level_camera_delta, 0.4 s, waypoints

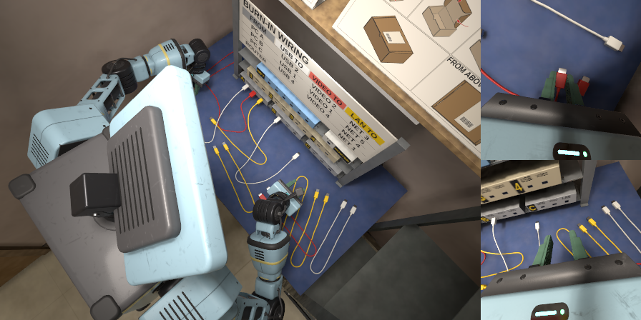R 206 1022 199, 58 65 49, 66 -2 -75, 33. L -202 1151 654, -23 93 -28, -78 0 63, 19. Base. Camera 1166, 0 96 28, 100 0 0

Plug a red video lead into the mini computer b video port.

R500499501 L506488495501492500481 B500500500
